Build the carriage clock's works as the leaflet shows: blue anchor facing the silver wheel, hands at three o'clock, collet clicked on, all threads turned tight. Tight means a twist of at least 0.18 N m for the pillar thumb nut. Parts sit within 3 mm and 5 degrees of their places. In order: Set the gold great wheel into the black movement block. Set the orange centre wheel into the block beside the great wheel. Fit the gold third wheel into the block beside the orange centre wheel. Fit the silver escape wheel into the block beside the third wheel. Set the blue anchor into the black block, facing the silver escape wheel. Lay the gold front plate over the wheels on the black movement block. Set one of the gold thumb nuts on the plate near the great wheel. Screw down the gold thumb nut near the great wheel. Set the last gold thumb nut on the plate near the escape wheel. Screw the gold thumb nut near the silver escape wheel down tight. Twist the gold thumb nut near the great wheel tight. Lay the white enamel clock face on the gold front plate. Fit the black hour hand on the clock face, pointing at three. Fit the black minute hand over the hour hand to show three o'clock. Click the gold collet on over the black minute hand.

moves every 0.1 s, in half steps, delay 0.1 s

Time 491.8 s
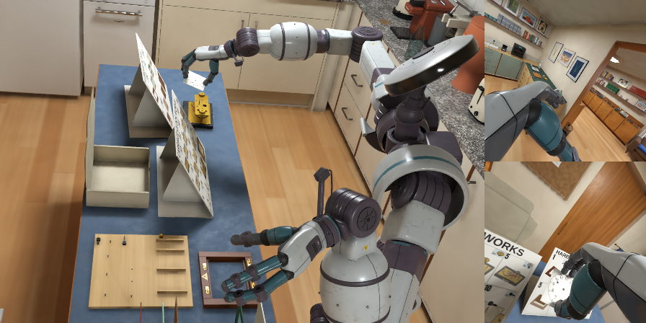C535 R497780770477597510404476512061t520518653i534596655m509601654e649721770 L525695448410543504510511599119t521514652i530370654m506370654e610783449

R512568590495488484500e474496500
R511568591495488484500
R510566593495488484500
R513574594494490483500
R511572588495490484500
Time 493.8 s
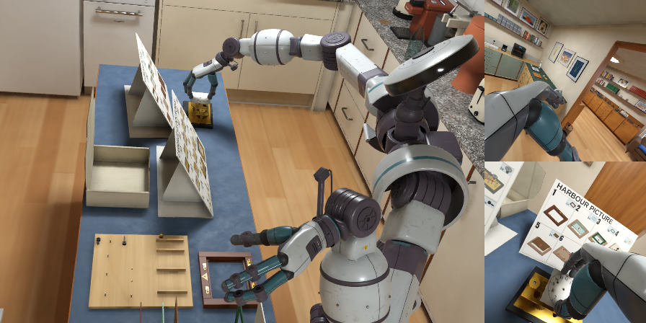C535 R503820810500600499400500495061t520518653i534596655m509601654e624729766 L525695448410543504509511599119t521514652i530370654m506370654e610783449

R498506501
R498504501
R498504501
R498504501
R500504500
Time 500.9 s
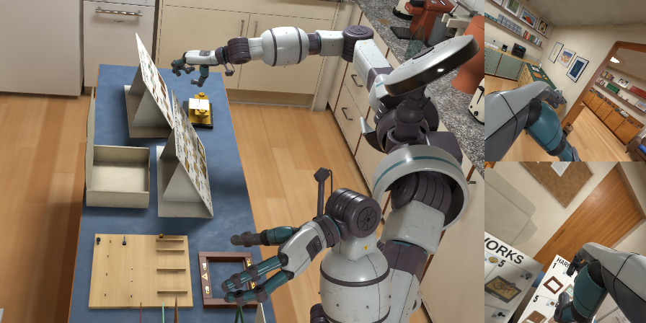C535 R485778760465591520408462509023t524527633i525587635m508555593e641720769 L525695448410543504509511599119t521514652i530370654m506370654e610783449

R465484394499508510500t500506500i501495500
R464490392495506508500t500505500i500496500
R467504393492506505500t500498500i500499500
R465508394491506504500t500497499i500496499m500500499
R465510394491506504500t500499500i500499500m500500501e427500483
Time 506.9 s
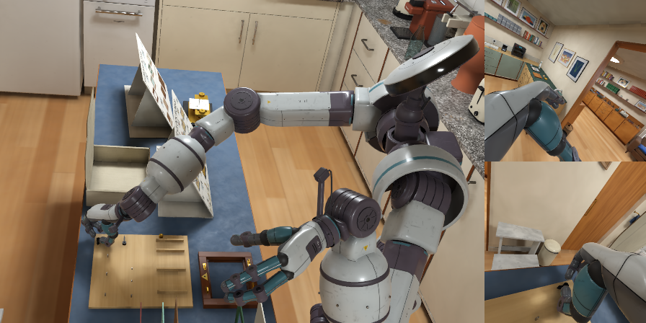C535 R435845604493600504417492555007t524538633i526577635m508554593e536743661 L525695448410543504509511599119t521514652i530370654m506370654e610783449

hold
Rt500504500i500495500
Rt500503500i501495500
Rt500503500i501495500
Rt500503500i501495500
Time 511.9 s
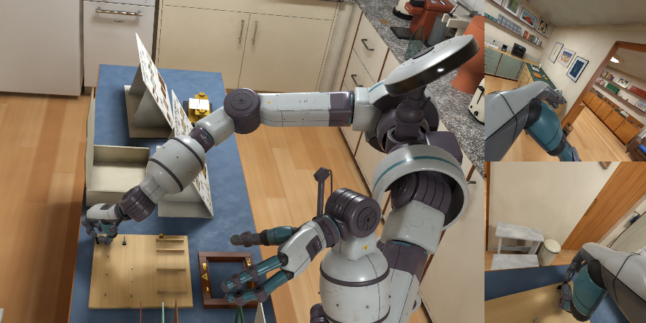C535 R435845605493600504417492555000t524544633i527570636m509554584e536742662 L525695448410543504509511599119t521514652i530370654m506370654e610783449

R505452497t501504498m500501498
R520444480m500501498e496458512
R538448463e494456506
R544464457
R538482464
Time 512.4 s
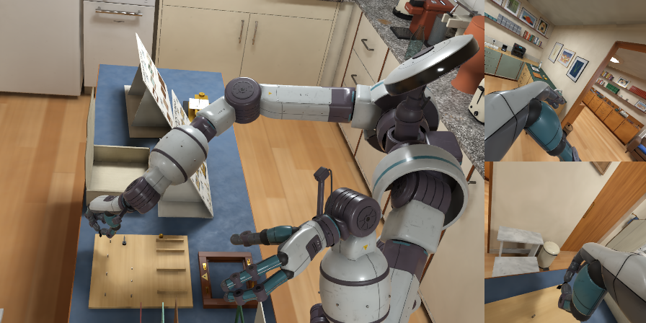C535 R439834601492600503417492555000t524544633i527570636m509555581e536735665 L525695448410543504509511599119t521514652i530370654m506370654e610783449

R522494479
hold
R500500500
hold
hold
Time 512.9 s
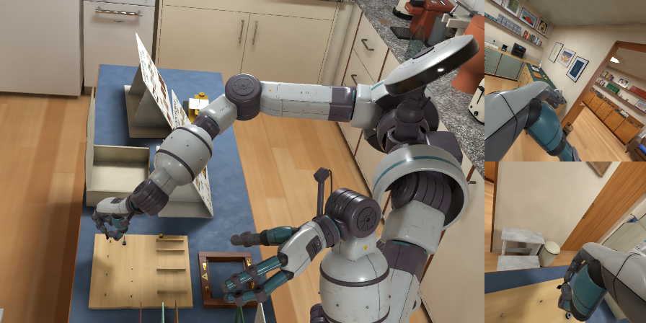C535 R444831596493600504417492555000t524544633i527570636m509555581e535733664 L525695448410543504509511599119t521514652i530370654m506370654e610783449

hold
R500472500
R500442500e499462513
R499410503e497442518
R504400507500502500500e501438523
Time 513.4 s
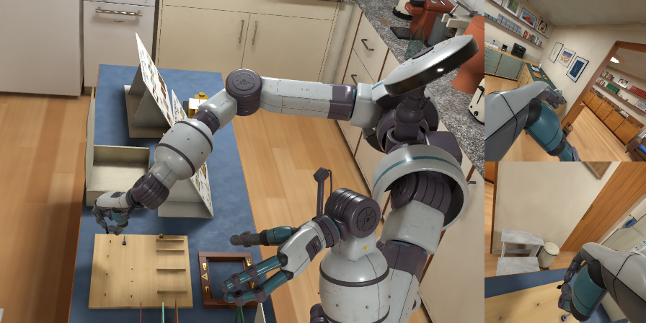C535 R444823597493600504417492555000t524544633i527570636m509555581e535729666 L525695448410543504509511599119t521514652i530370654m506370654e610783449

R510396522498506504500e505438542
R514400544497510507500e512438559
R523420569495514510500e520448575
R528434584495518515500e526458585
R530440595494520516500e531464589
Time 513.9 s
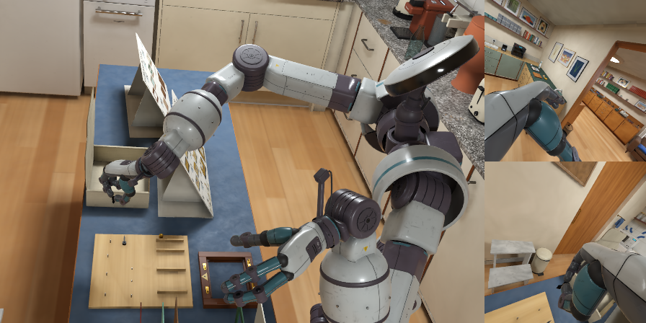C535 R447799607486599502422488562000t524544633i527570636m509555581e537714679 L525696448410543504510511599119t521514652i530370654m506370654e610784449

R533446595494522516500e533470588
R530444595494522516500e536472586
R532444594495522515500e540474581
R530444595495522515500e542474577
R530446595494522516500e546478575
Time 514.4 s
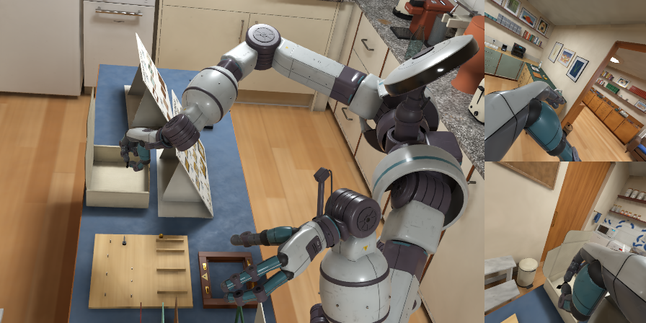C535 R454784631471596500438481576000t524544633i527570636m509555581e546705702 L525695448410543504510511599119t521514652i530370654m506370654e610783449

R531450597494522516500e548482574
R531448597496522517500e550482570
R532454598497522514500e550486567
R530458599496524512500e551490565
R533468603494526509500e552494562
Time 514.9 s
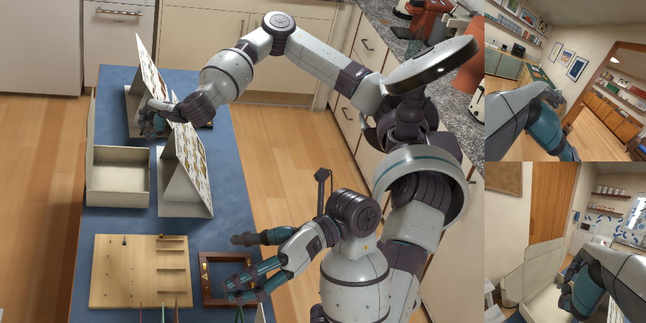C535 R461770656458590502457478587000t524544633i527570636m509555581e559700721 L525695448410543504510511599119t521514652i530370654m506370654e610784449

R531476604494526506500e551500557
R530484606496526505500e551500553
R531490608497526502500e550502549
R533494607496526500500e551504546
R532490605496528500500e552504545
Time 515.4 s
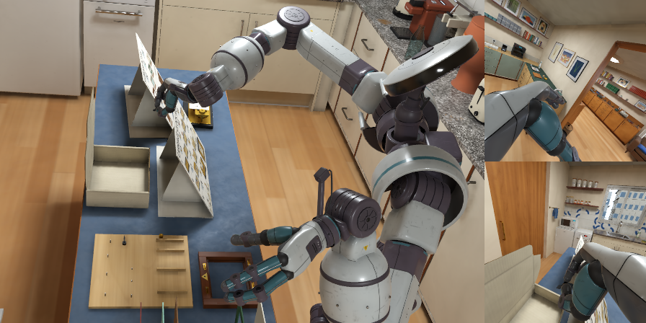C535 R470765687454589508481481596000t524544633i527570636m509555581e575700739 L525695448410543504510511599119t521514652i530370654m506370654e610783449

R530492606496528500500e549506540
R530494606497526499500e548508538
R530494606498526501500t500503499e550508537
R532492605497526502500e548508534
R532492605496526500500t500502499i501497498m500500501e549506532
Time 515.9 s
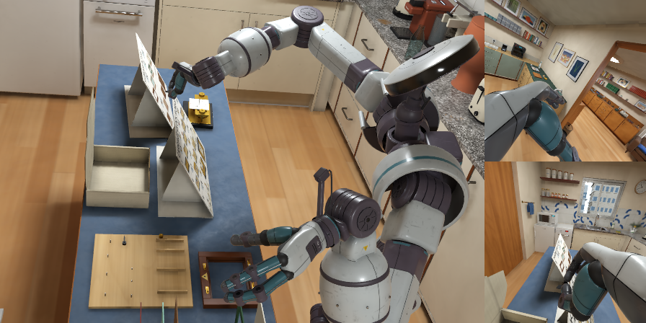C535 R477763712456588515502484599000t524544633i527570636m509555581e586702748 L525695448410543504510511599119t521514652i530370654m506370654e610784449

R533494607496528500500m500499502e548508531
R530496606496528500500m500499503e546508527
R530506606496526498500e541510523
R529520605495526496500e534512519
R527530601493524493500e526512514
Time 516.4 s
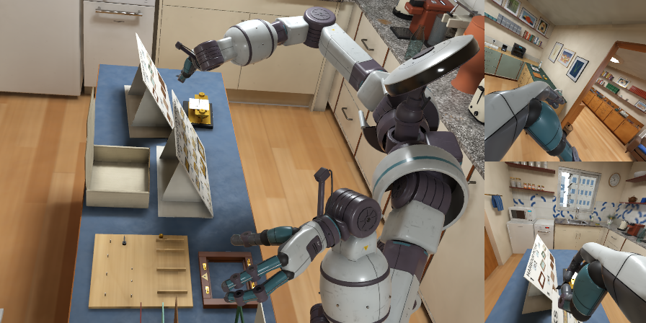C535 R485763740460589521525489596000t524543634i528570635m509554584e598704755 L525695448410543504510511599119t521514652i530370654m506370654e610783449

R526546595491524489500
R523556592492522488500
R522566586491520487500
R521568584490520485500t500503499e498520501
R521570584490520485500i500497499e491514497
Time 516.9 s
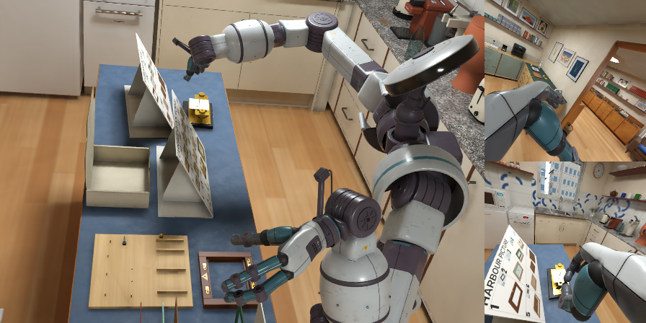C535 R492777764474595520543493590000t524543634i528570635m509554584e603709758 L525695448410543504510511599119t521514652i530370654m506370654e610783449

R521570584491520487500t500504498m500501499
R521570584491520487500i500496498m500501498
R521572584490518485500
R521570584490518485500i501496498m500500498
R521570584491520487500e465526482
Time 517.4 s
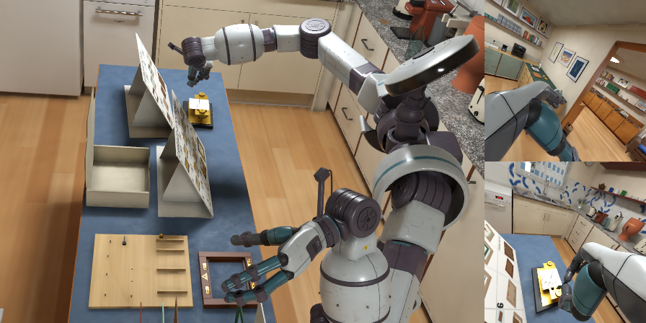C535 R498795786491599514558494581000t524543634i527570636m509555582e599715757 L525695448410543504509511599119t521514652i530370654m506370654e610783449

R521570584491520487500e456528476
R520570582491518487500e450538470
R519570574492516488500e447546465
R516572561494514490500
R508562538
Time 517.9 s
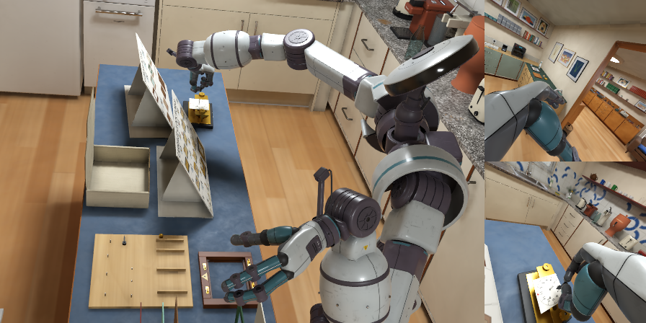C535 R504816808506600505571493570000t524543633i527570636m509555581e584728747 L525695448410543504509511599119t521514652i530370654m506370654e610783449

R501552513
R500528500503500501500
hold
hold
hold
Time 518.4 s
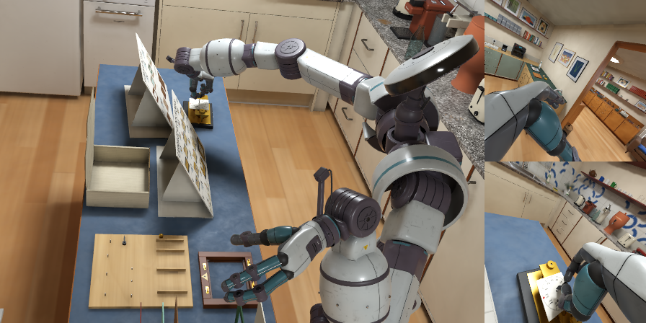C535 R504823810506600505571492570000t524543633i527570636m509555581e581733745 L525695448410543504509511599119t521514652i530370654m506370654e610783449

R498502501
R497504502
R495504503
R495506503
R497506502
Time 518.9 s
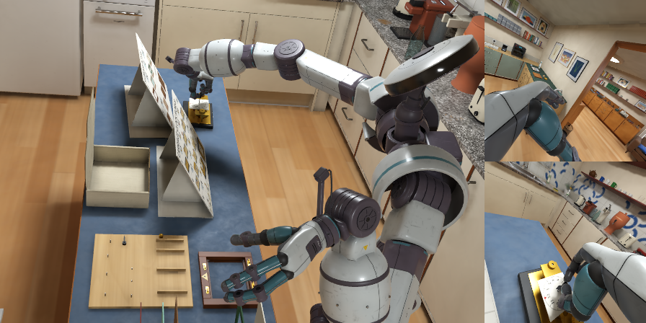C535 R504823811506600505571492570000t524543633i527570636m509555581e580733744 L525695448410543504509511599119t521514652i530370654m506370654e610783449

hold
hold
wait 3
R500502500
R502504499
R502506499
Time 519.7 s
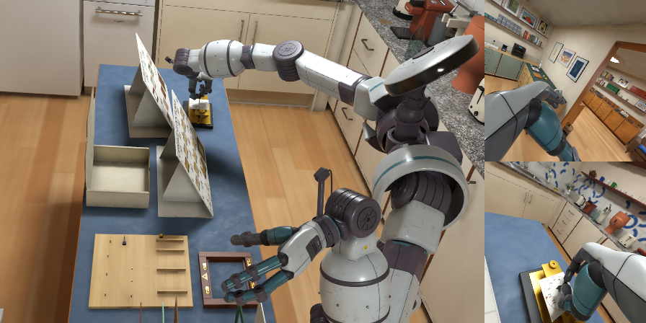C535 R503824811506600505571492570000t524543633i527570636m509555581e579734743 L525695448410543504509511599119t521514652i530370654m506370654e610783449

R503504501
R503504501
hold
R500504500
R501504502
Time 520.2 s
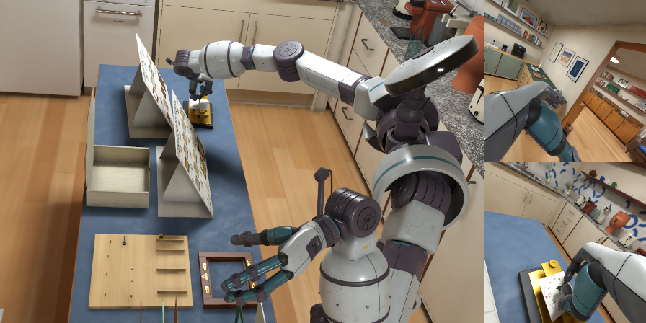C535 R504826811506600505571492570000t524543633i527570636m509555581e580735743 L525695448410543504509511599119t521514652i530370654m506370654e610783449

R500504500
R500504500
R500506500t501503499i500497499
Ri500498499m500500502
hold
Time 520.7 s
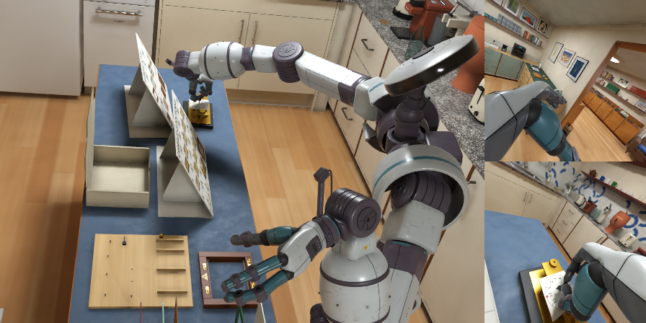C535 R504827811506600505571492570000t524543633i527570636m509555581e579735743 L525695448410543504509511599119t521514652i530370654m506370654e610783449

Rm500499503
hold
hold
R498504501
R498508501
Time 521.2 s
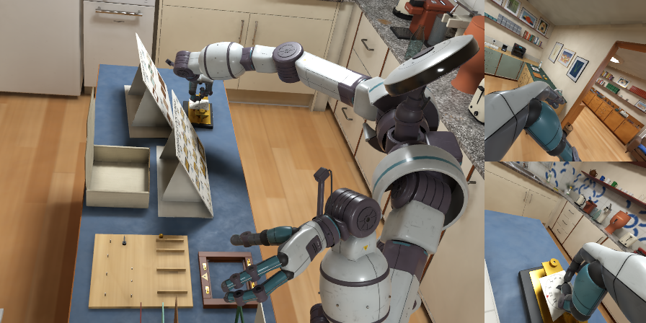C535 R504827811506600505571492570000t524543634i527570636m509554584e579735743 L525695448410543504509511599119t521514652i530370654m506370654e610783449

R500510500
R500510500
R500510500
R500510500
R500508500
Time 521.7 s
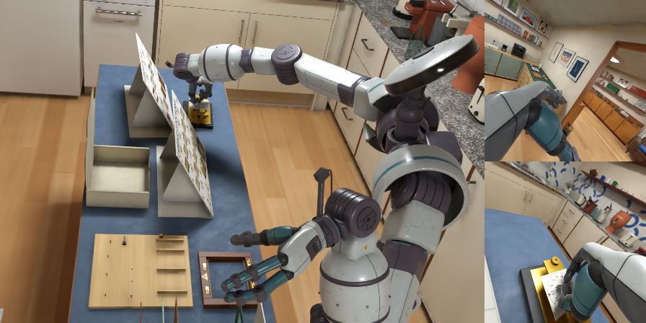C535 R504829811506600505571492570000t525544633i527570636m509554584e579737742 L525695448410543504509511599119t521514652i530370654m506370654e610783449

R500508500
R501508502
R501510502
R500508500
hold
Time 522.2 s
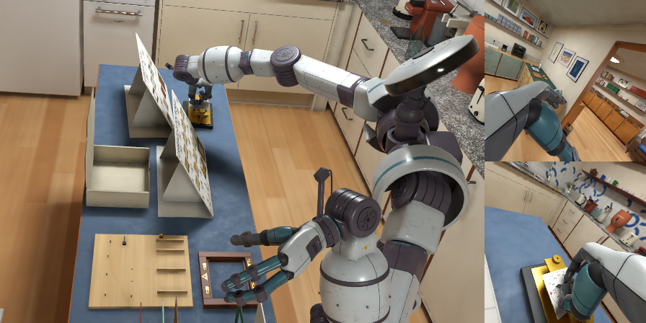C535 R504831811506600505571492570000t525544633i527570636m509554584e578739741 L525695448410543504509511599119t521514652i530370654m506370654e610783449

hold
Rt500502499m500500501
Rt500501500i500499500m500500501
Rt500499500i500501500m500500499
Rm500500499
Rt500498500i500502500
Rt500498500
Rt500496500i499503500
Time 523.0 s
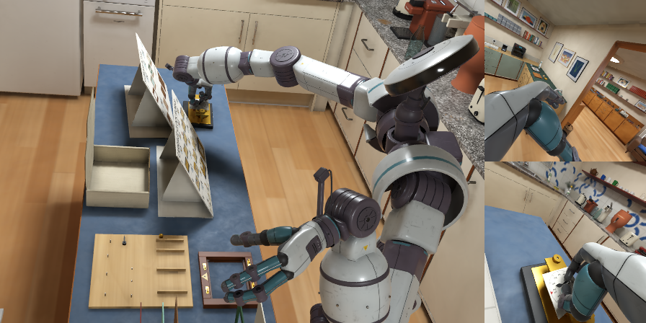C535 R504832811506600505571492570000t525543633i527572636m509554584e578739741 L525695448410543504509511599119t521514652i530370654m506370654e610783449

Rt500495500i499506500m500500503
Rt500497500i499505499m500500506
Rm500500506
Rm500500505
hold
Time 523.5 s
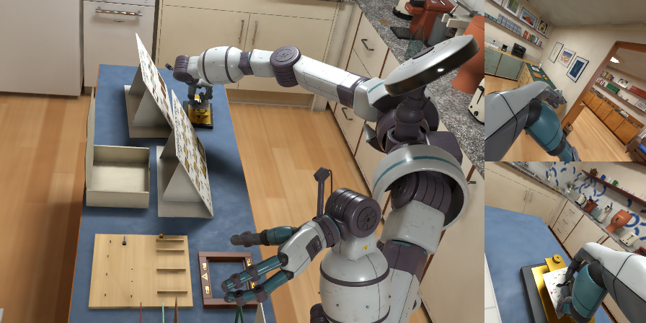C535 R504832811506600505571492570007t524538633i526578635m509554591e578739741 L525695448410543504509511599119t521514652i530370654m506370654e610783449

R500500500500498500500
R500500500500484500500m500501501
R501500502500470500500e540470536
R502498503500462500500
R501498502500460500500
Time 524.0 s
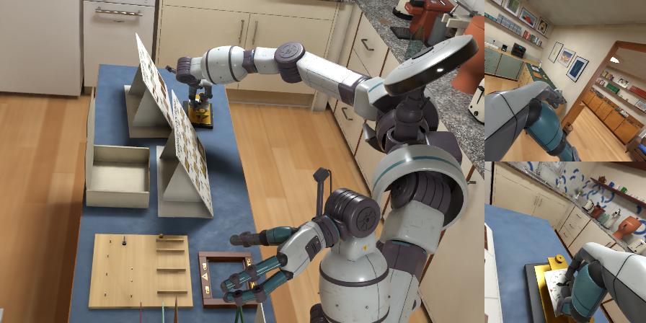C535 R504832811506600506558492581008t524538633i526578635m509555592e584734747 L525695448410543504510511599119t521514652i530370654m506370654e610783449

R500500500498460501500
R500500500498460501500
R498500501498460501500
R498498501501460502500
R501498502501462502500e548482526
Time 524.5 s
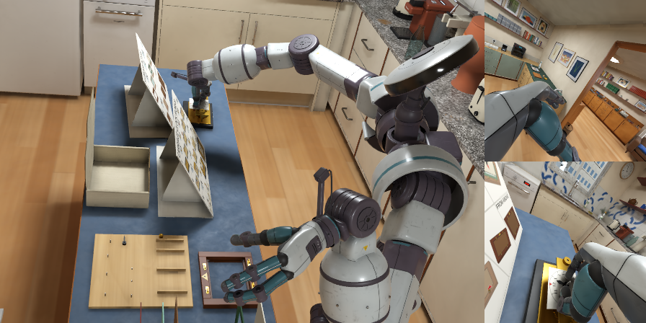C535 R504832811504600507529492596008t524538633i526578635m509555593e594731754 L525695448410543504510511599119t521514652i530370654m506370654e610783449

R503500501498462501500
R501500502498460501500
R499500503499460503500
R499500503499460503500
R501500502498460501500e540490517
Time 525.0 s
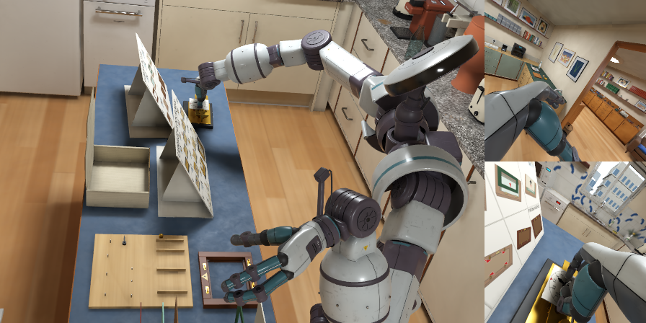C535 R503832811501600508493492599008t524538633i526578635m509555593e606728760 L525695448410543504510511599119t521514652i530370654m506370654e610783449

R501498502500460500500
R499498503501462502500
R498500501499462503500
R501500502498462501500
R501500502498476501500
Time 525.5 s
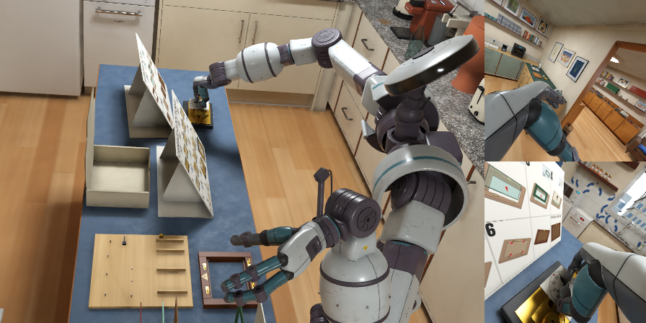C535 R503832811499600508459492591008t524538633i526578635m509555593e616726764 L525695448410543504510511599119t521514652i530370654m506370654e610783449

hold
hold
hold
R498500501t500502500i500498500
R499502503t500505500i501495500
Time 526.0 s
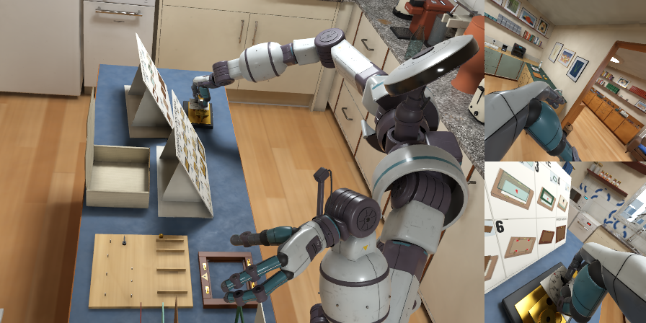C535 R503832812498600507453493588008t524538633i526578635m509555593e619726765 L525695448410543504509511599119t521514652i530370654m506370654e610783449

hold
Rt500504500i501495500
Rt499498500i500495500
Rt500498500i500495500
Ri500495500
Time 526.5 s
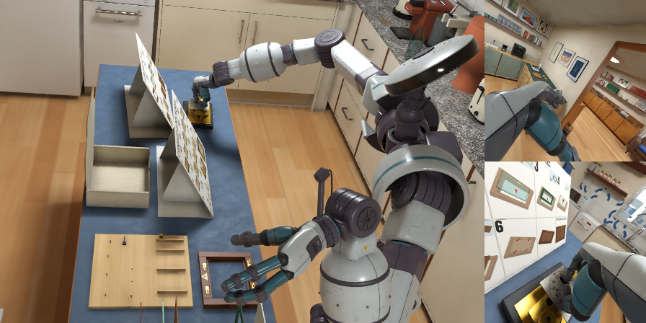C535 R503832812498600507453493588001t524541633i527570635m509555593e619726765 L525695448410543504509511599119t521514652i530370654m506370654e610783449

Rt500501500i500498500
Rt500504499i500499499m500500499
Rm500500496
Ri500498499
Rm500500496
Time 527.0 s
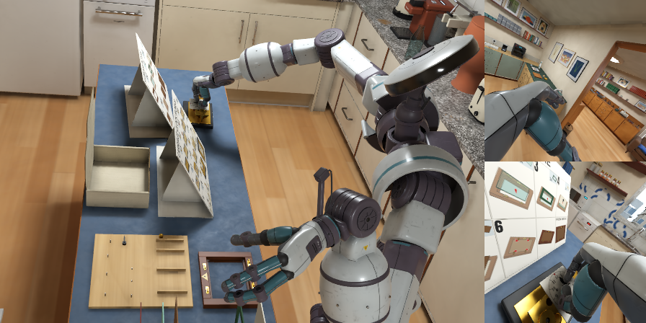C535 R503832812498600507453493588000t524542633i527569635m509555590e619726765 L525695448410543504509511599119t521514652i530370654m506370654e610783449

Rm500500497
Rm500500497
hold
R500500500500502500500
R500500500500514500500
R500500500500528500500
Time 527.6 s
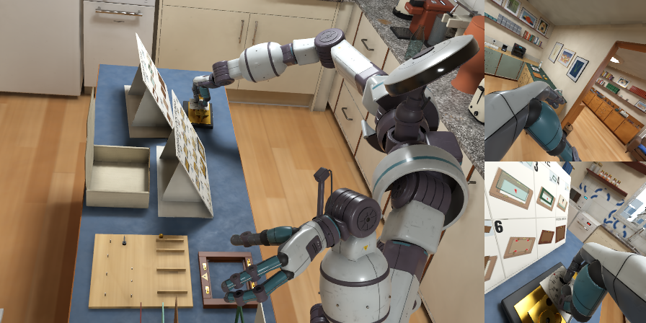C535 R503832812498600507453493588000t524542634i527569636m509555586e618726765 L525695448410543504509511599119t521514652i530370654m506370654e610783449

R499500498500536500500e462498489
R499500498500538500500
R499500498502538499500
R502502499501538497500
R500502500499538498500
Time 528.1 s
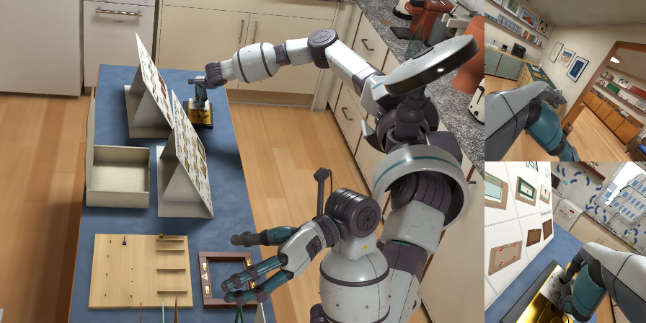C535 R503832812499600507481493598000t524542634i527568636m509555586e611726762 L525695448410543504509511599119t521514652i530370654m506370654e610783449

R500502500500538500500t501503499
R499502498502538499500m500500499
R501502497501538497500
R499502498501538497500e451508475
R500502500500538500500
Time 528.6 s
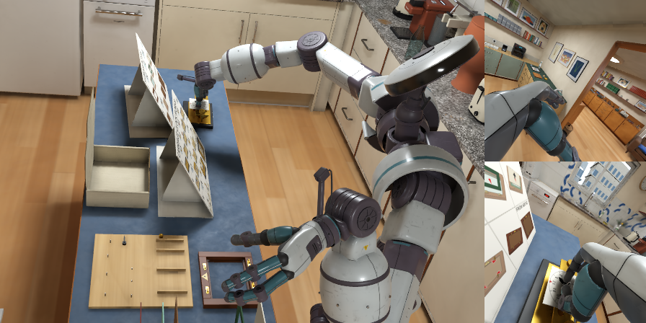C535 R504832811502600507515493599000t524542634i527569636m509555585e601729757 L525695448410543504509511599119t521514652i530370654m506370654e610783449

R500502500500538500500
R500502500501538497500
R500502500501538497500
R499502498499538498500
R499502498500538500500
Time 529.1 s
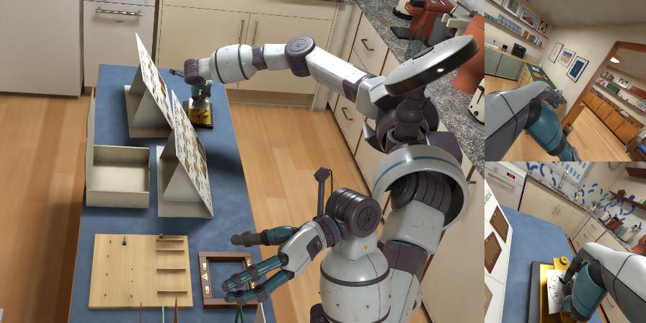C535 R504832811504600506550493586000t524542634i527569636m509555585e587734749 L525695448410543504509511599119t521514652i530370654m506370654e610783449

R499502498502538499500
R500502500501538497500
R500502500499534498500
R499502498500522500500
hold
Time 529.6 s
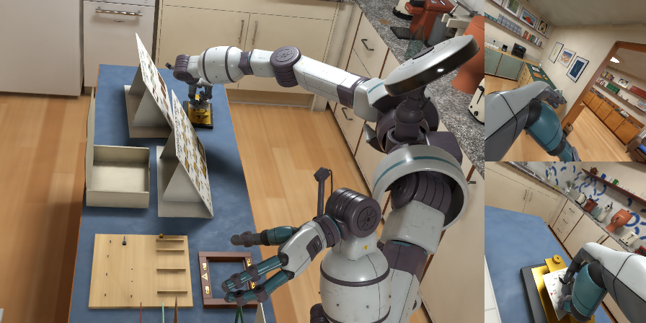C535 R504832811506600504574493567000t524542634i527569636m509555585e577740740 L525695448410543504509511599119t521514652i530370654m506370654e610783449

hold
hold
R498502501501510497500
R498502501501518497500
R499502498500522500500e434548416
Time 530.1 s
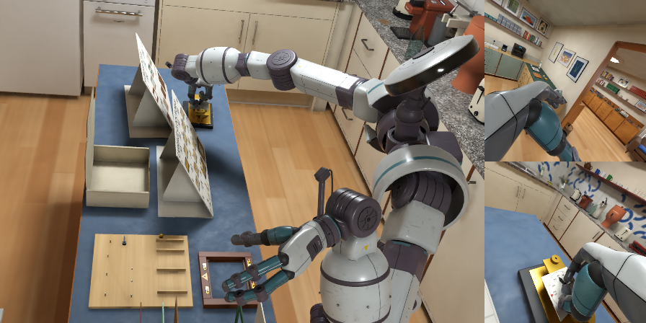C535 R504832811506600504578493563000t524542634i527568636m509555585e573742736 L525695448410543504509511599119t521514652i530370654m506370654e610783449

R501502497500514500500
hold
hold
hold
Rt500502499i500498499
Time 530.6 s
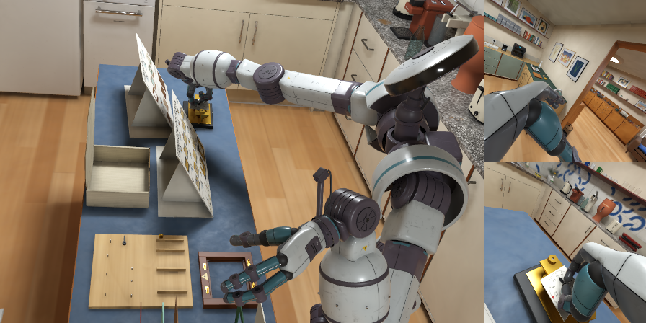C535 R504832811507600503584493554000t524542634i527569636m509555585e564749724 L525695448410543504509511599119t521514652i530370654m506370654e610783449

Rt500501500i500499500
Rt500499500i500501500
hold
Rt500498500i500502500
Rt500498500i500502500
